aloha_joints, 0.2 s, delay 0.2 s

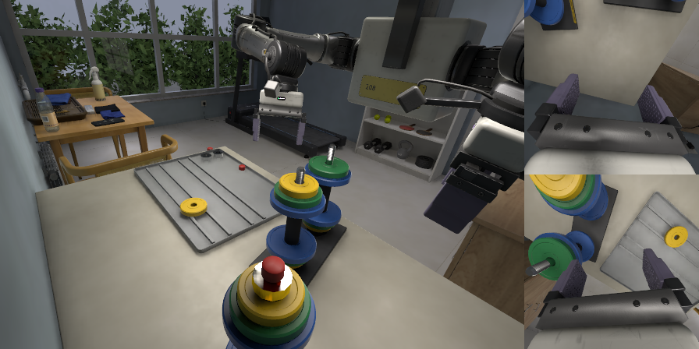R joints 98 24 -100 97 86 -65 -148, 560 -18 259, 24 23 -94, 69 -72 0, 90. L joints 100 50 -97 78 104 -87 -54, 606 348 308, 2 -17 -98, -99 -14 0, 94. Torso joints 381. Base. Camera 977 396 479, -59 -65 -48, -76 65 6
[1.751, 0.874, -1.694, 1.364, 1.823, -1.511, -0.944, 1.00, 1.713, 0.412, -1.752, 1.699, 1.508, -1.141, -2.586, 0.96, 0.381, 0.000, 0.000, 0.000]

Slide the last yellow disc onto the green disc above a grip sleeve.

[1.751, 0.874, -1.694, 1.364, 1.823, -1.511, -0.944, 1.00, 1.581, 0.522, -1.800, 1.607, 1.297, -0.970, -2.498, 0.96, 0.381, 0.000, 0.000, 0.000]
